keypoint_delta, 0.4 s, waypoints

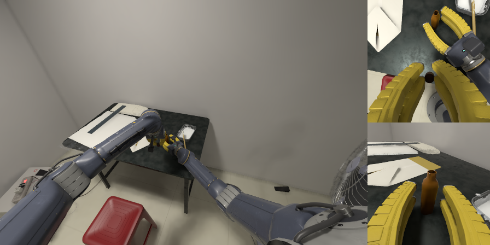R -120 721 731, -56 17 81, 82 0 57, 46. L -146 605 593, -1 93 37, 100 0 2, 13. Camera 768, 0 62 79, 100 0 0

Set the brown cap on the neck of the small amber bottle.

R500500500538500526463499474 L500500500488500500512500500
